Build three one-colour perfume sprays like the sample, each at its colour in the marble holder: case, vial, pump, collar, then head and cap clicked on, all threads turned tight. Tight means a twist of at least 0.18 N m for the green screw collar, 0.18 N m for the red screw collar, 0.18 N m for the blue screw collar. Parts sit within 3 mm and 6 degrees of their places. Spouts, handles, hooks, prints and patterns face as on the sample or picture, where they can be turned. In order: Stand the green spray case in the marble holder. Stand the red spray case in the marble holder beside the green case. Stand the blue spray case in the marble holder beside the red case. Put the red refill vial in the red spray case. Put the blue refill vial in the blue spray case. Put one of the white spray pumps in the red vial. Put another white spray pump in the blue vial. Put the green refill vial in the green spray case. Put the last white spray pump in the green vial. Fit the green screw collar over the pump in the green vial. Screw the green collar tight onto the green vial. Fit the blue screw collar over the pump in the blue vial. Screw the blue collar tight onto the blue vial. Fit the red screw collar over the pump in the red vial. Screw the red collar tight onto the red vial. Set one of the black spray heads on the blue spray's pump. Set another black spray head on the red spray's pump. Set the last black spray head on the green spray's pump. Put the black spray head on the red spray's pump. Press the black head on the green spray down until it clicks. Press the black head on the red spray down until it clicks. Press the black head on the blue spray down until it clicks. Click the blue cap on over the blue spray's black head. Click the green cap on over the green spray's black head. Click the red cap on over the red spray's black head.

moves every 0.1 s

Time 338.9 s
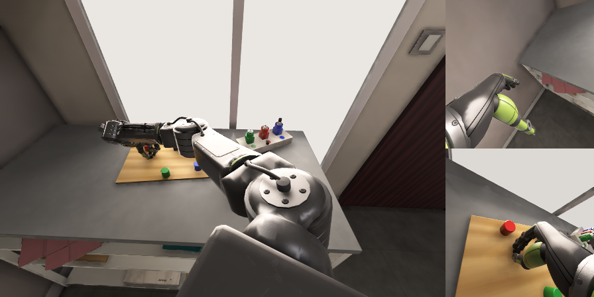C541 R419634398500600500544500590009t514533625i524556626m506559625r490540566l478539559e479572348 L363583271500600500589500455096t515512623i521394624m504394625r487393622l472396602e397580199 E437541

Rt501508498i499499498r500500497
Rm500498499l501500497
Rt501505499m500497499r500500497
Ri499497499r500501498l500501498
R501497498r500501498
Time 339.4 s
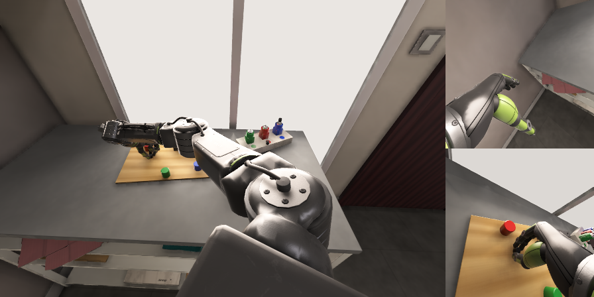C541 R419634398500600500544500590008t515534624i524557625m507559625r490540562l479540556e479572348 L363583271500600500589500455096t515512623i521394624m504394625r487393622l472396602e397580199 E437541

R501489499
R504479500500498500500
R514472501500494500500
R524470502500489500500e539485522
R533477504500485500500t500506498e550487522
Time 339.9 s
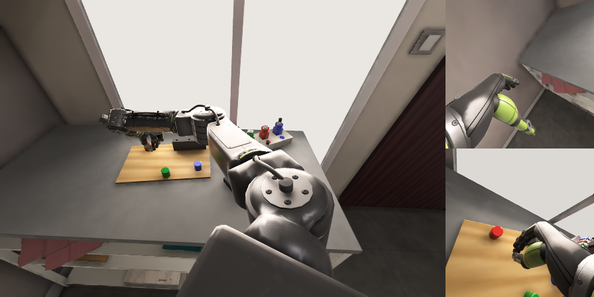C541 R426622399500600501533500594008t515534625i524557625m507559625r490541561l479540555e490567355 L363583271500600500589500455096t515512623i521394624m504394625r487393622l472396602e397580199 E437541

R538488505500483500500t500507498r500501499l500500499e554492518
R540492506500483500500i500496499e554491514
R539493505500483500500r500501498
R539492505500482500500
R539492505500481499500
